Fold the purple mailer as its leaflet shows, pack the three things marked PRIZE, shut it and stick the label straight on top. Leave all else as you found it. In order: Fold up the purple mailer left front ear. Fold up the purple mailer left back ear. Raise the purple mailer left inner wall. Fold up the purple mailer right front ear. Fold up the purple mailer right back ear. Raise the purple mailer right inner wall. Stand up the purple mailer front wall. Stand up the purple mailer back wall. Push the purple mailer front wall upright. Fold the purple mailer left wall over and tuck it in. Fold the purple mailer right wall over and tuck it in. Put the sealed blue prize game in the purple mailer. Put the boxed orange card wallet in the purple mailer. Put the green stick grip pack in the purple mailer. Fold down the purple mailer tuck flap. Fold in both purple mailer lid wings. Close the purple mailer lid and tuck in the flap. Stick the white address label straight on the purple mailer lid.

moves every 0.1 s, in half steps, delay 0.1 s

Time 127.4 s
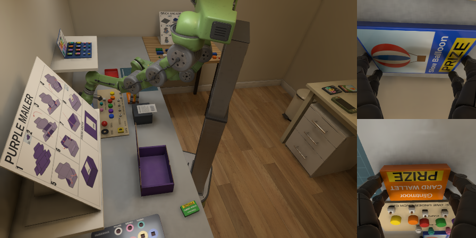C543 R446744557483598495527500404103t519439648i518558647m482558647r482440647e533685554 L374745512460590486532500405126t518583642i518418642m482425645r482573646e464665486

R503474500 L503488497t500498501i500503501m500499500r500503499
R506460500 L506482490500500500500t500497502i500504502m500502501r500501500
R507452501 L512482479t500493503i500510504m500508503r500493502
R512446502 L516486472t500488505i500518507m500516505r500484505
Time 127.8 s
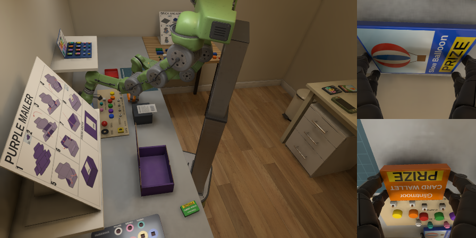C543 R446738557483598495527500404103t519439648i518558647m482558647r482440647e534684554 L375743510460591486532499405126t518583642i518418642m482423645r482577645e466666485

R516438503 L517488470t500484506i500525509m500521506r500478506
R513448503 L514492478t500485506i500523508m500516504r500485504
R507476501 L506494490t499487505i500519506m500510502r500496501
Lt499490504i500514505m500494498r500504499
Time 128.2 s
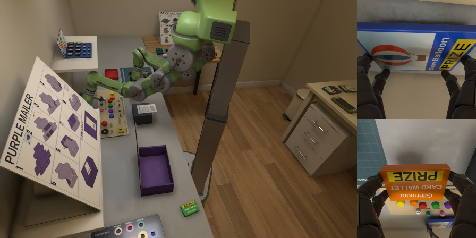C543 R449727558483598495527500404103t519439648i518558647m482558647r482440647e535683554 L378741505460591486532500405126t519582642i518420643m482442651r482557651e471672480

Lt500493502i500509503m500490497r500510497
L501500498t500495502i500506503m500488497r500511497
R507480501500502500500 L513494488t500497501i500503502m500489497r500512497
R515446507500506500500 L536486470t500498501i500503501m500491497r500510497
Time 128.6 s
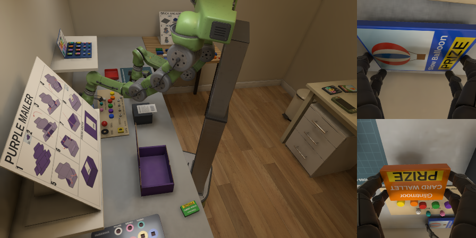C543 R449727558483598495527500404103t519439648i518558647m482558647r482440647e535682554 L377741505460591486532499405126t518581642i518419642m482432648r482567648e471672480

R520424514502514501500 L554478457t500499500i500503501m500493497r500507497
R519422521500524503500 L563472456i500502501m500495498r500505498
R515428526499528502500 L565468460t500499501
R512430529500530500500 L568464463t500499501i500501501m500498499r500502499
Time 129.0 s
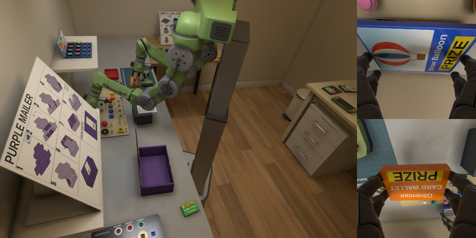C543 R452712562481598497514500401103t519439648i518558647m482558647r482440647e535679554 L389736496460591486532500405126t518582641i518418642m482424645r482576645e483679474

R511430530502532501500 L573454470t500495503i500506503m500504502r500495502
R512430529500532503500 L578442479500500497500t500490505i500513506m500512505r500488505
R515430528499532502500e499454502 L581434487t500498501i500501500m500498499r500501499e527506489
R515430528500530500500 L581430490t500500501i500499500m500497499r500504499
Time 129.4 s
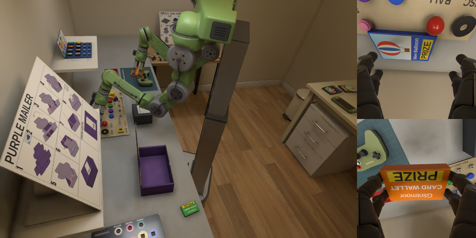C543 R455697568480598502490499400103t519439648i518558647m482558647r482440647e534674555 L405725490460591487531500405126t518575646i518427646m482429647r482571647e497684467

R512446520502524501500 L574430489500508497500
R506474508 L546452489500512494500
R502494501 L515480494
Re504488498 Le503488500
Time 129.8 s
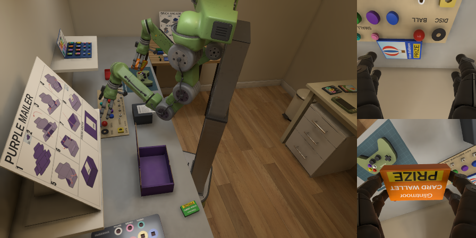C543 R457687572479598505477500403103t519439648i518558647m482558647r482440647e534666555 L418713488461592489526500403126t518577646i518423645m482424645r482577645e506685464

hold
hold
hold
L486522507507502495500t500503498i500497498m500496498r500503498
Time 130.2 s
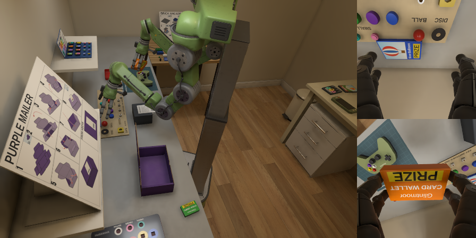C543 R456688572480598505477500403103t519439648i518558647m482558647r482440647e535665555 L417713488462592489526499404126t518577646i518423645m482424645r482577645e506684464

L467546514515502492500t500509494i500491494m500491494r500509494
L459556518517502489500t500515490i500486490m500486490r500514490
L459556518517502489500t500515489i500485490m500485490r500515490
L460554516516502490500t500509493
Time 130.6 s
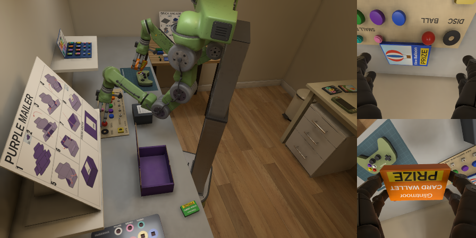C543 R457688572479598505477500403103t519439648i518558647m482558647r482440647e535665555 L410723492469595498525507403126t518588638i518413639m482414639r482587639e500684465

L460552516515502489500
L457550514507502485500
L453550510500500482500
L455552507495498478500
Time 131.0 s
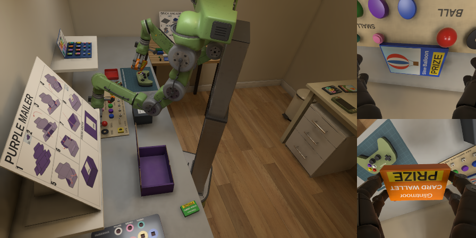C543 R457688572479598505477500403103t519439648i518558647m482558647r482440647e535665555 L401735495479598505525511404126t518595633i518406634m482406634r482594634e489682467

L462552505494498476500
L476542503493498484500
L492528501492500491500
L503512500
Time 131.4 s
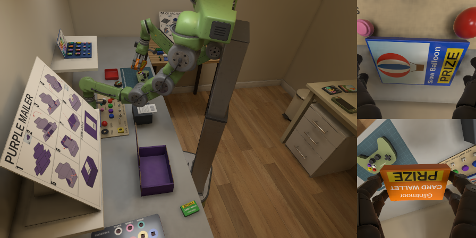C543 R456688572480598505477500403103t519439648i518558647m482558647r482440647e535665555 L394746496494600500528501404126t518595633i518406634m482406634r482594634e472674472

hold
L503498500
hold
Lt500494504i500503501m500503501r500498500
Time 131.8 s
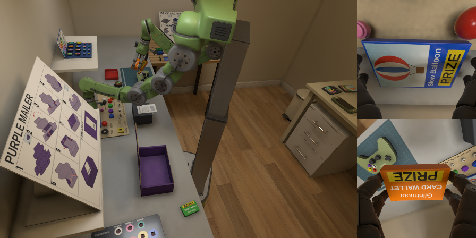C543 R457688572479598505477500403103t519439648i518558647m482558647r482440647e535665555 L394746496495600499527500404126t518595633i518406634m482406634r482594634e470672473

L500500500t500489508i500508506m500508506r500493505
L500500500t500486509i500512508m500512508r500488508
L500498500t500488508i500513509m500512509r500489508
Lt500490506i500513508m500513508r500487508
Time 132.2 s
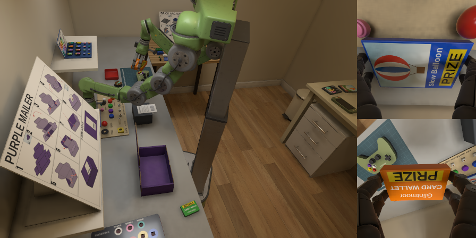C543 R457688572480598505477500403103t519439648i518558647m482558647r482440647e535665555 L394747496495600499527500404126t518583641i518414640m482415640r482586639e470672473

Lt500501499i500504502m500503501r500497501
Lt500495501i500513504m500511503r500490503
Lt500488504i500522507m500520506r500480506
Lt500485505i500524508m500522507r500476508
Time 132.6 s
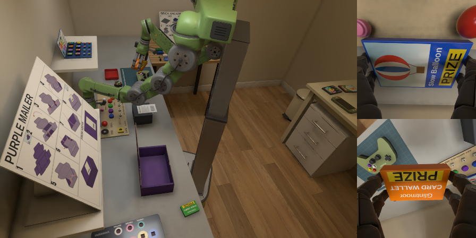C543 R457688572480598505477500403103t519439648i518558647m482558647r482440647e535665555 L394747496495600499527500404126t518582641i518418641m482419642r482582641e470672473

Lt500485505i500522508r500476508
L501498498
L501490493
L500482487
L504480477
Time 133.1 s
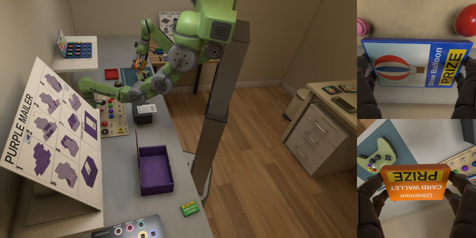C543 R457688572480598505477500403103t519439648i518558647m482558647r482440647e535665555 L393745495495600499527500404126t518581642i518418641m482419642r482581642e470672473

L507480467
L509474461
L511468459499500502500
L513464456
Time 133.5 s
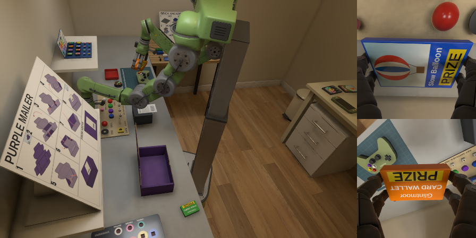C543 R457688572480598505477500403103t519439648i518558647m482558647r482440647e535665555 L395740488494600499527500404126t518581642i518418641m482419642r482581642e472674470

L515462458499500502500
L509476474
L504492493
hold
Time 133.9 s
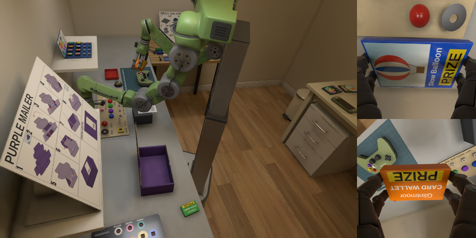C543 R457688572479598505477500403103t519439648i518558647m482558647r482440647e535665555 L397734481493600498527500404126t518581642i518418641m482419642r482581642e476676466

hold
hold
L513464488499500504500t500485506i500521508m500520507r500475508
L526430478499500507500
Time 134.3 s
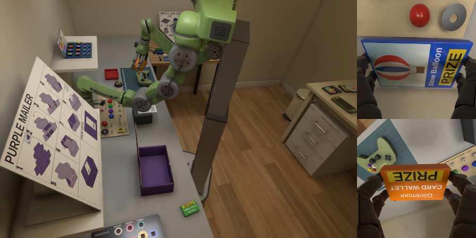C543 R456688572480598505477500403103t519439648i518558647m482558647r482440647e535665555 L397734481493600498527500404126t518581642i518418641m482419642r482581642e476676466

L544420485499510507500
L559426495498520506500
L564428502499526504500
L567428504499528504500
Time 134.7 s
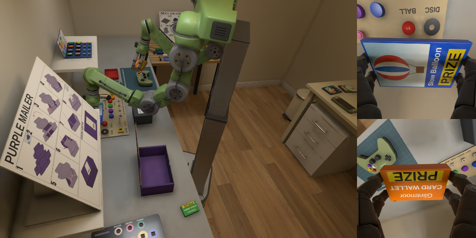C543 R457688572480598505477500403103t519439648i518558647m482558647r482440647e535665555 L407717478487599498518501402126t518580642i518417641m482418642r482580642e486678464

L567430504499528504500
L568430503499528504500
L568430503499528504500
L568430503500528503500
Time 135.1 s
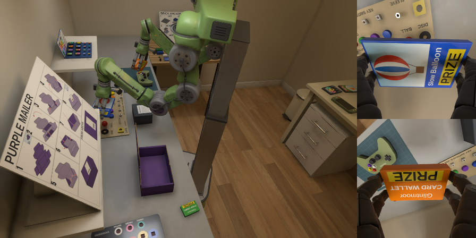C543 R457688572480598505477500403103t519439648i518558647m482558647r482440647e535665555 L421702479482598501497500400126t518580642i518417641m482418642r482580642e497676462

L568428503500528503500
L563434503500526503500
L540458502499516502500
Le531456492
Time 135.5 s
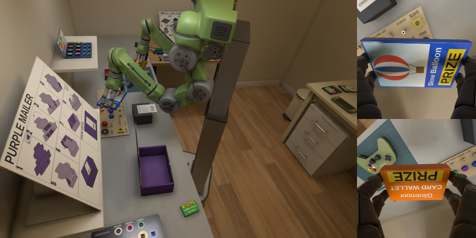C543 R457688572480598505477500403103t519439648i518558647m482558647r482440647e535665555 L434688480479598505478500403126t518580642i518417641m482418642r482580642e509669460

hold
hold
hold
hold
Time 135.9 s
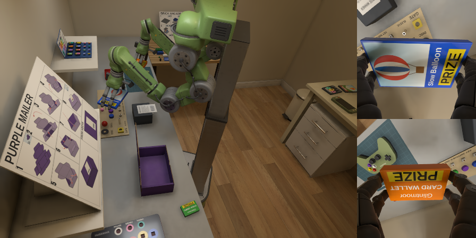C543 R456688572480598505477500403103t519439648i518558647m482558647r482440647e535665555 L435687480480598505477500403126t518580642i518417641m482418642r482580642e510667460

L506498500
Le524468494
L503500500
hold
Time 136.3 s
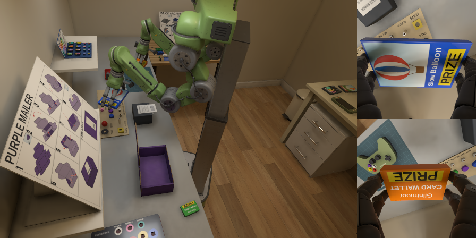C543 R457688572479598505477500403103t519439648i518558647m482558647r482440647e535665555 L435687480480598505477500403126t518580642i518417641m482418642r482580642e510667460

hold
hold
B497500502
Rt500511501r500526501 B488498506
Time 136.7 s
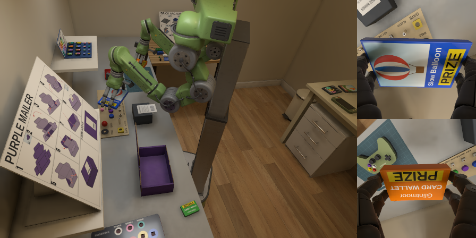C543 R457688572480598505477500403103t519439648i518558647m482558647r482440647e535665555 L435687480480598505477500403126t518580642i518417641m482418642r482580642e510667460

B475496513
B463494520
B452493525
Lt500485505i500521507m500520507 B445492529
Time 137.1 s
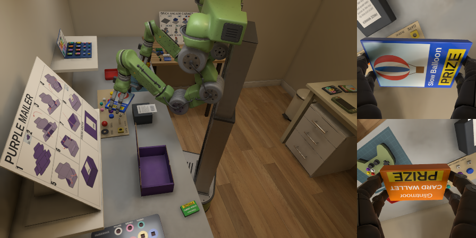C543 R465688567480598504481500402103t519439648i518558647m482558647r482440647e543665553 L448688473480598504481500402126t518580642i518417641m482418642r482580642e522667457

B441491532
B439490533
B441490532
L497500503 B446491529
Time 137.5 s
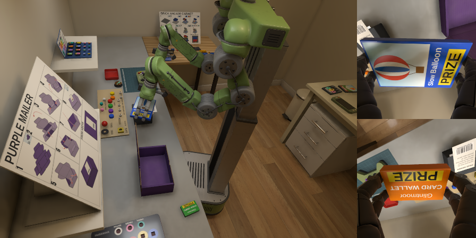C543 R487687556479598502491500400103t519439648i518558647m482558647r482440647e564665551 L479687462479598502491500400126t518580642i518417641m482418641r482580642e552667454

L499500502500500500500 B453493525
B463495520
B474496514
B487498507
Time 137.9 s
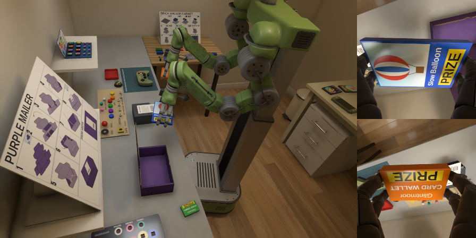C543 R503687551478598500498500400103t519439648i518558647m482558647r482440647e581665551 L502687456479598500498500400126t518580642i518417641m482418641r482580642e577668453

B495503504
B495511506
B490522511
B483532517
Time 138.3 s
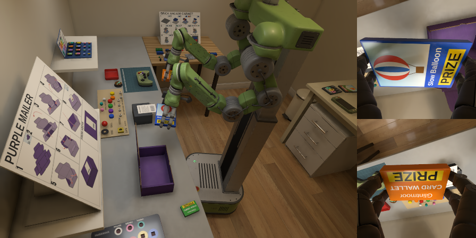C543 R503688547479598499500499400103t519439648i518558647m482558647r482440647e584665549 L504687452480598499500499400126t518580642i518417641m482418641r482580642e582668451

B477541522
B473547526
B471552529
B469555530
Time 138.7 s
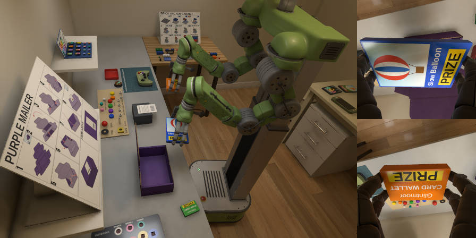C543 R513687519479598498507500400103t519439648i518558647m482558647r482440647e591665530 L520687425479598498507500400126t518580642i518417641m482418641r482580642e596668432

B469555530
L497500503 B471553529
B473549528
B476544525
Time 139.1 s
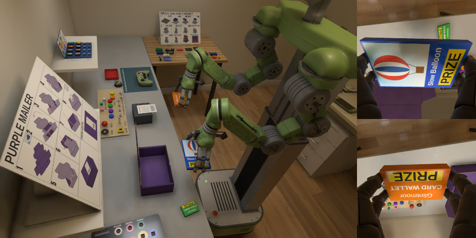C543 R524688486479598497516500401103t519439648i518558647m482558647r482440647e601665504 L540687393480598497516500401126t518580642i518417641m482418641r482580642e615668407

B480537520
B485528515
B490517510
hold
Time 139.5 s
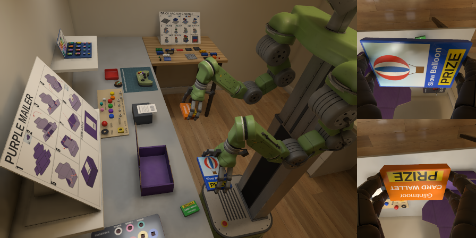C543 R534687466479598496522501402103t519439648i518558647m482558647r482440647e610665487 L556687374479598496522500402126t518580642i518417641m482418641r482580642e630668391

hold
hold
hold
hold
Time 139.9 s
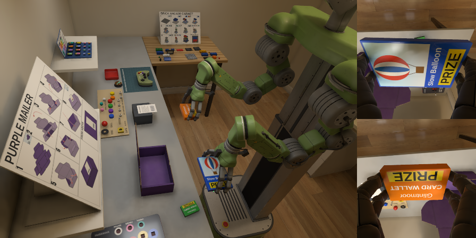C543 R533688467480598495522500403103t519439648i518558647m482558647r482440647e611665486 L555687375480598495522500402126t518580642i518417641m482418641r482580642e632668390

hold
hold
hold
hold
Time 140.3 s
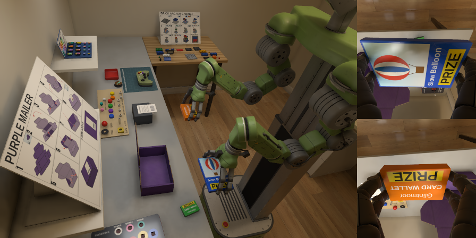C543 R534687466479598495522500403103t519439648i518558647m482558647r482440647e611665486 L556687374480598495522500403126t518580642i518417641m482418641r482580642e632668390

hold
R502502501 L502502501
R503512500e500514500 L503512500e500514500
R503526500e500530500 L503526500e500528500
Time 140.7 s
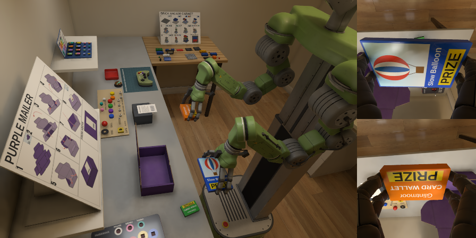C543 R534688466480598495522500403103t519439648i518558647m482558647r482440647e611665486 L556688374480598495522500402126t518580642i518417641m482418641r482580642e632668389

R503540500e500540500 L503540500e500540500
R503550500e502548501 L503550500e500550500
R503548500e502548501 L502548501e500550500
R502542501e500544500 L502544501e500544500
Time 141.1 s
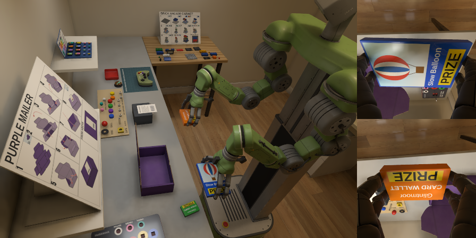C543 R534698466480598495522500403103t519439648i518558647m482558647r482440647e612674486 L556698374480598495522500402126t518580642i518417641m482418641r482580642e632676389

R502542501e500544500 L502542501e500542500
R503542500e500544500 L503540500e500542500
R503542500e500542500 L503540500e500544500
R503542500e500542500 L503542500e500544500
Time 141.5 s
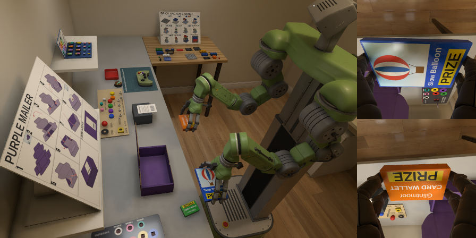C543 R534708466479598495522500403103t519439648i518558647m482558647r482440647e612684486 L556707374480598495522500402126t518580642i518417641m482418641r482580642e632686390

R502538501e500542500 L502540501e500540500
R502528501e498534499 L502528501e498532499
R503514500e497520500 L502514501e497520500
Le500506500
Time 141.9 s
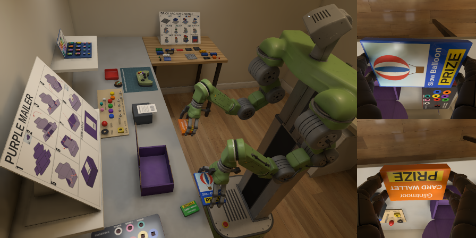C543 R534716466480598495522500403103t519439648i518558647m482558647r482440647e612692486 L556715374480598495522500403126t518580642i518417641m482418641r482580642e632695389

L503500500
R502500501
Re499502502 Le497502500
Lt500484506m500519507
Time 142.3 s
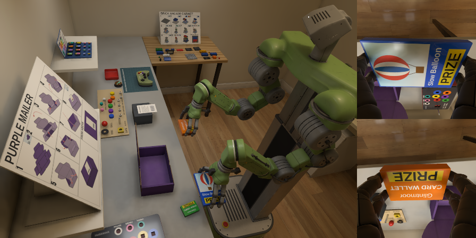C543 R534716466479598495522500403103t519439648i518558647m482558647r482440647e611693486 L556715374480598495522500403126t518580642i518417641m482418641r482580642e632696389

hold
hold
L476500513501500498500
L436500532501500496500
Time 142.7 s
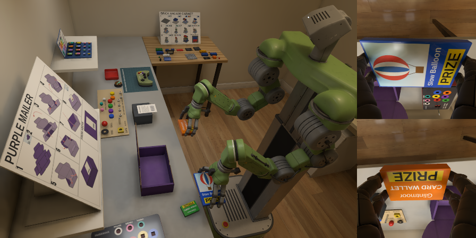C543 R534716466480598495522500403103t519439648i518558647m482558647r482440647e611693486 L555715374480598495522500403126t518580643i518417640m482418641r482580642e632696389

L407500545501502493500
L399500548501502493500
L401500550502502494500
L403500550502502494500
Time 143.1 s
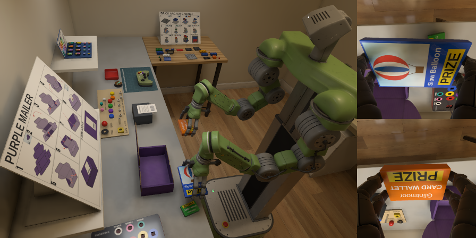C543 R534716466479598495522500403103t519439648i518558647m482558647r482440647e611693486 L535716384486599496521499402126t518579643i518417640m482418641r482580643e614692389

L405498548502502494500
L405498548503502497500
L402500548503500497500
L402500548501500496500
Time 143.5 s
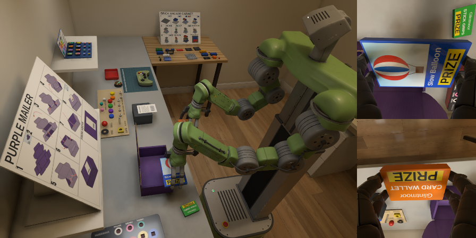C543 R534716466479598495522500403103t519439648i518558647m482558647r482440647e611693486 L514717395492600498520499402126t518579643i518417640m482418641r482580643e592687393

L414512553503502497500
L431532560
L455554554
L478570536
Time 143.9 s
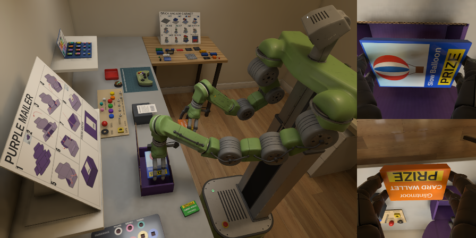C543 R534716466480598495522500403103t519439648i518558647m482558647r482440647e612693486 L496722407496600498520499402126t518579643i518417640m482418641r482580643e574680398

L491582516
L499586504
L503574500502500501500
L503552500t500485505i500523508m500520507r500477507
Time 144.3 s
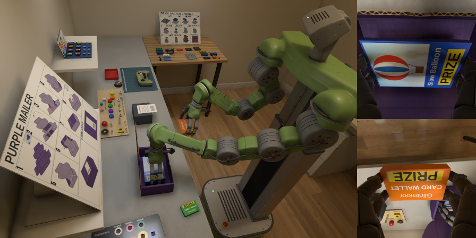C543 R534716466479598495522500403103t519439648i518558647m482558647r482440647e612693486 L494740410496600499520499402126t518579643i518417640m482418641r482580643e573683401

L503530500
hold
L504500498
hold
